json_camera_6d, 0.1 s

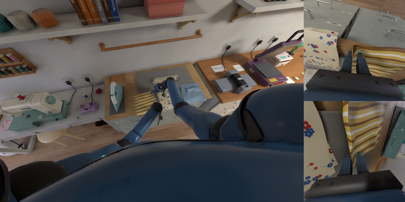R 10 -79 983, -63 36 68, -74 -3 -67, 18. L 36 59 916, 0 5 100, -97 24 -1, 18. Base. Camera 1715, 0 -48 -88
{"right": {"position": [0.010, -0.079, 0.983], "rotation": [0.221, 0.932, -0.287, -0.740, -0.031, -0.672], "gripper": 0.018}, "left": {"position": [0.036, 0.059, 0.916], "rotation": [0.236, 0.970, -0.053, -0.972, 0.236, -0.013], "gripper": 0.018}, "base": [0.000, 0.000, 0.000]}

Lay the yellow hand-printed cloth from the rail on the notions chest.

{"right": {"position": [0.010, -0.079, 0.983], "rotation": [0.223, 0.932, -0.286, -0.740, -0.030, -0.671], "gripper": 0.018}, "left": {"position": [0.035, 0.059, 0.916], "rotation": [0.237, 0.970, -0.053, -0.972, 0.237, -0.010], "gripper": 0.018}, "base": [0.000, 0.000, 0.000]}
